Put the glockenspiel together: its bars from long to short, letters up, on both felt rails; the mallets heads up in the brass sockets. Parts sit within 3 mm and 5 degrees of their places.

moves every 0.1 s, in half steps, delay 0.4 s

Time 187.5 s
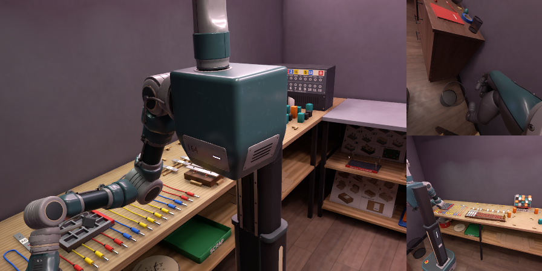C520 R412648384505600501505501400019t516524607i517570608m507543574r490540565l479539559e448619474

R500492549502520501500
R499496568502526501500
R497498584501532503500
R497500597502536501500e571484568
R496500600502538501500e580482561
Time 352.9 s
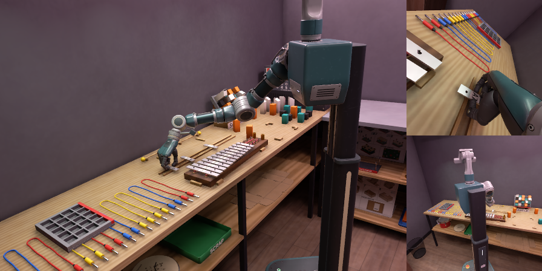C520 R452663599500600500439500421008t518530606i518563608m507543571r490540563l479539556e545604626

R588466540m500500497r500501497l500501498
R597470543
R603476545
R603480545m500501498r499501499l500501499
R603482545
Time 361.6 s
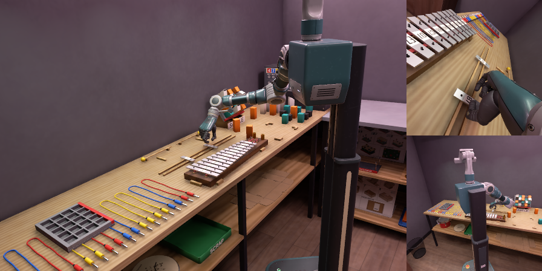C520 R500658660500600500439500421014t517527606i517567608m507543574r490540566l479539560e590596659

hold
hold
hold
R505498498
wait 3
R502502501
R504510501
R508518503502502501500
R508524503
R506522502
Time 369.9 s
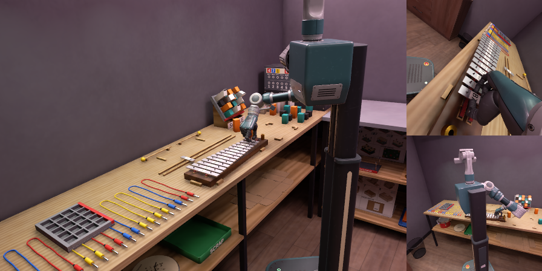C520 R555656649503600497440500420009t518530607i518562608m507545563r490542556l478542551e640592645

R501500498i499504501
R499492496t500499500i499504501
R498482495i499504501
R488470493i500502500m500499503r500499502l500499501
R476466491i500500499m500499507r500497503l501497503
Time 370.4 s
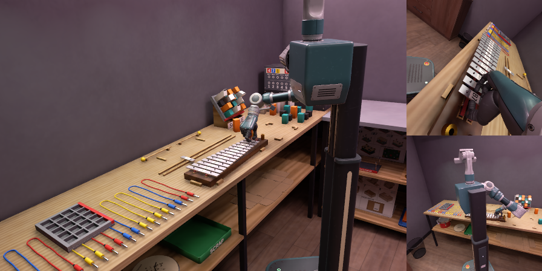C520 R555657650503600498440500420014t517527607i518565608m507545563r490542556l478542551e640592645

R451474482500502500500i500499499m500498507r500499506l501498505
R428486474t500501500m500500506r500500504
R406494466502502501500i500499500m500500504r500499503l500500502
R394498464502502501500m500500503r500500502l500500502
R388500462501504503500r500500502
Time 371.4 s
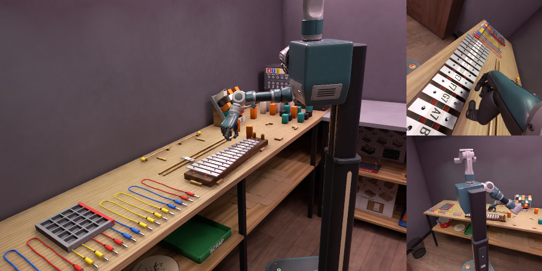C520 R524650639503600499438501422013t518527607i517567608m507543574r490540564l478539557e616597655

R393512460501504503500
R395512460
R403514463501502503500e408524454
R414514467501502503500
R434516472
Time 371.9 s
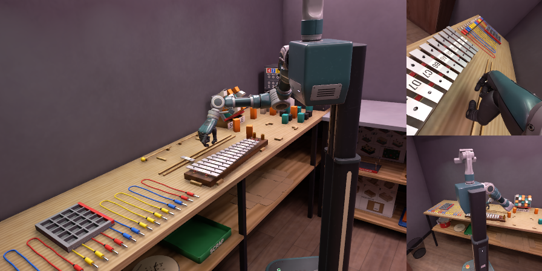C520 R495653630502600500435501424014t518527606i517567608m507543574r490540566l479539559e588603653

R450514480501502503500
R469514487
R484510492
R495506496
R499502497499500502500
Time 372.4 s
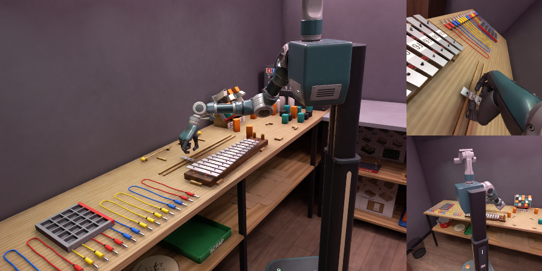C520 R474657622502600500434501425014t518527606i517567608m507543574r490540566l479539560e568607643

hold
R503498499
hold
hold
hold
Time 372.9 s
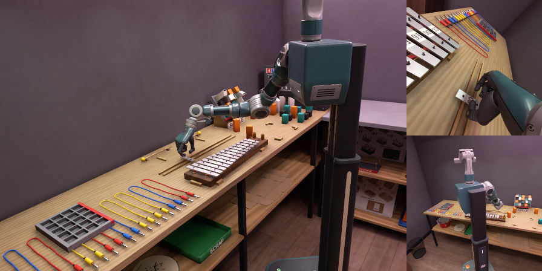C520 R471659622501600500434500425014t518527606i517567608m507543574r490540566l479539560e566607641

hold
hold
R505498498
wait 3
R502502501
R503508503
R502516505500502500500
R502522507
R502522505
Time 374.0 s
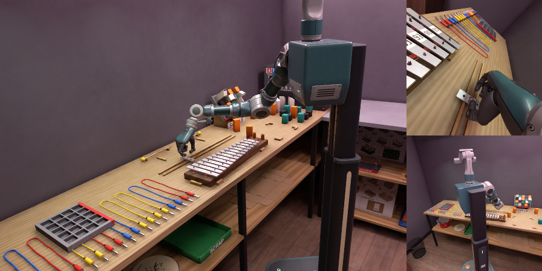C520 R472659622501600500434501425014t518527606i517567608m507543574r490540566l479539560e566608641

R504518501499500502500
R503512499
R503506499
hold
hold
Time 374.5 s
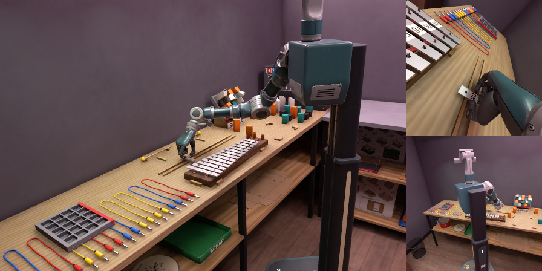C520 R472664623501600500433500426014t518527606i517567608m507543574r490540566l479539560e567608640

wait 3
R501498496t500505500i501495500
R499496496
Ri501495500
Rt500498500i499500500
Rt500500499i500497499
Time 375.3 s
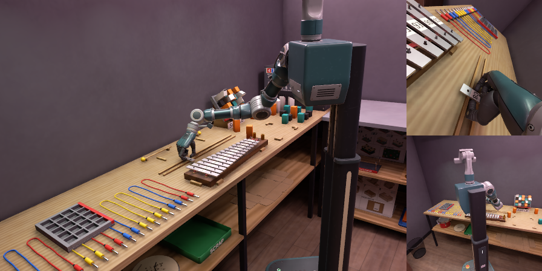C520 R472665623500600500433500426013t518527606i517567608m507543574r490540566l479539560e567609640

Rt500503498i501495497m500500497r500500497l500500498
Rt500507498i501493497
Rm500500497r500500497l501500497
R504492499i501492497m500500497r500500497
R506484502t501507497m500500497r500500497l501501498
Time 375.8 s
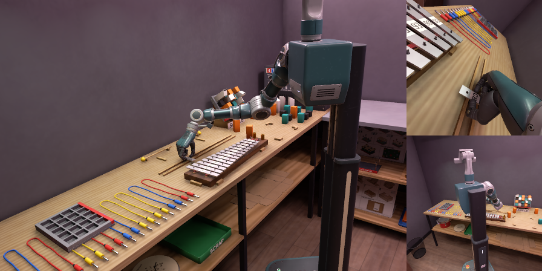C520 R471665623500600500433500425009t518529606i518562608m507543574r490540566l479539559e566609640

R511470504m500500497r500500497l500500498
R521460506m500500497r500500497l500500498
R546458514
R570464523500498500500m500500497r500501498l500501498
R588468532
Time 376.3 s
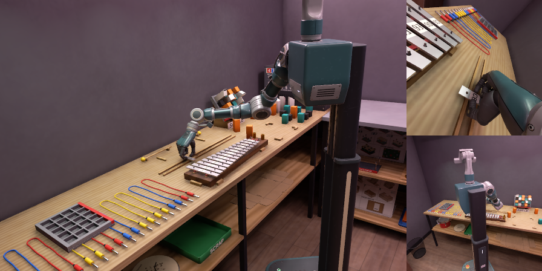C520 R472663624500600500433500426008t518530607i518562608m507543568r490540561l479540555e568608641

R598472535500498500500
R604474537t500507496m500501499r499501499l500501499
R604478537501498498500e595472530
R604480537501496498500
R604484537m500501499r500501499l500501499
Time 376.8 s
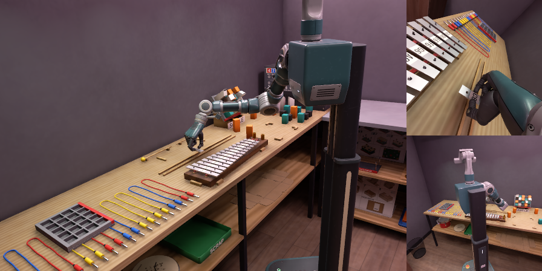C520 R488654629499600500434500425008t518530607i518562608m507543564r491540558l479540553e586604652

R605484538
R607486539500498500500
R607488539
R606492536501496498500
R604494535
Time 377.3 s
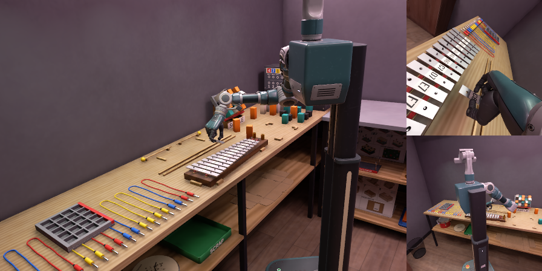C520 R515648639500600500436500423009t518530607i518562608m507545563r490542557l478542551e612596657

R602496537
R594500534501498498500
R583504528
R565510521
R548516515498498499500e521512471
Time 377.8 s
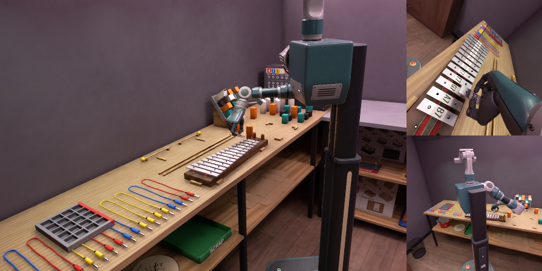C520 R542646649499600500437500422009t518530607i518562609m507545562r490542556l478542551e636590651

R524518509e505526474
R508516503e494526481
Re494512494
R499504497501500498500
hold
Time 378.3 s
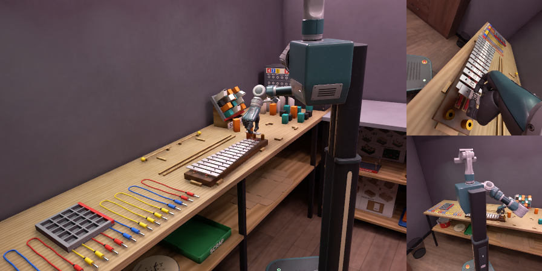C520 R560648656499600499439499421009t518530607i518562609m507545562r490542556l478542551e645590643

hold
hold
hold
hold
hold
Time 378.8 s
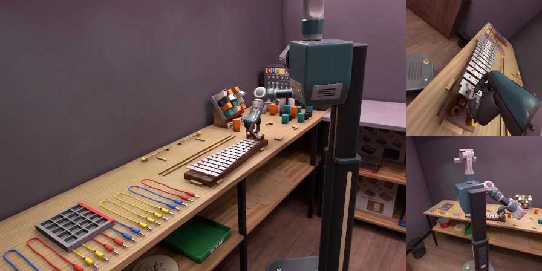C520 R560650656500600499439500421009t518530607i518562609m507545562r490542556l478542551e644591642

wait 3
R497500497
hold
Rt499507496r500501499
hold
hold
R499504497501500498500
R497510497499498497500
R497518497499498497500
R499524497
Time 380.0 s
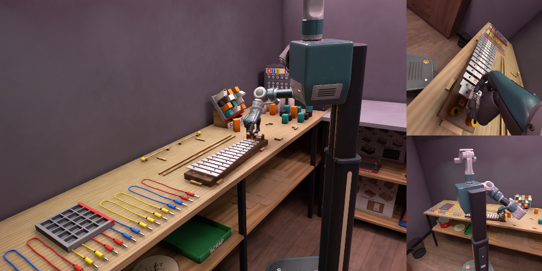C520 R560650656500600499439500421009t518530607i518562609m507545562r490543556l478542551e644591642

R501522498
R501518498
R499512497
R499508497
hold
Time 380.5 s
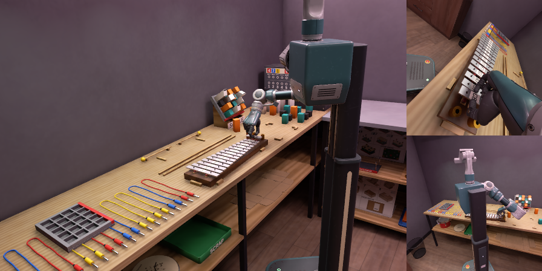C520 R560654656502600499439500421009t518530607i518562609m507545562r490543556l478542551e643593642

hold
hold
hold
hold
Rt500503498i501496498
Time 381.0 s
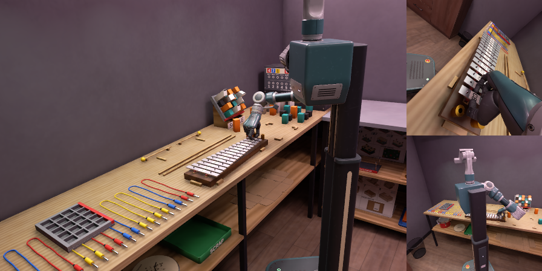C520 R560656656501600499439500421009t518530607i518562609m507545562r490543556l478542551e642593642

R500500500t501500500i500499500
Rt500499500i500501500
Rt500498500i500502500
Rt499497500i499503500
Ri499503500
Rt500499500i500503500
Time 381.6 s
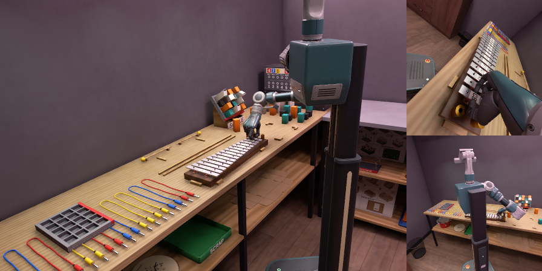C520 R560656656502600499439500421009t518530607i518563609m507545562r490543556l478542551e642593642

R499498497
R499492497
R498484495i499502501
R498468495m500499503r500499502l500499501
R499456497t500501500i500500499m500499506r500498506l501498505
R498450499i500499499r500499504l500499503
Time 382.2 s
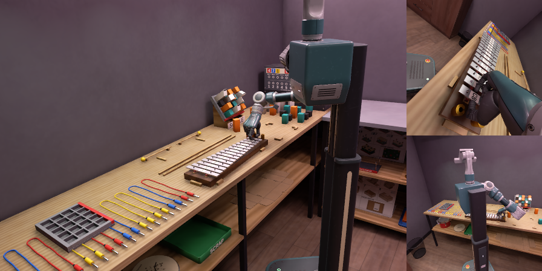C520 R560656656502600499439500421014t518527607i518565608m507545562r490543556l478542551e642593642

R499454497m500500506r500499503l501499505
R499466497m499500506r500499505l500499504
R499480497
R499490497m500500503r500501503
Rr500500502l501500501
